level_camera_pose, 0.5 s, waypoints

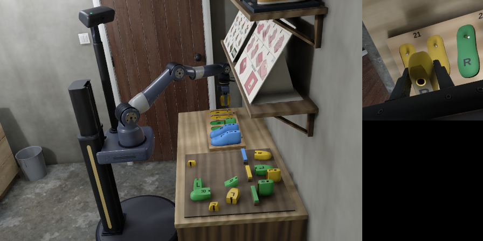R 194 895 1967, 0 100 -1, 1 -1 -100, 42. Base. Camera 1005, -5 45 89, 99 10 0
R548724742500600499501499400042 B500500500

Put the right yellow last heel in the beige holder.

R550731751500600499501499400032
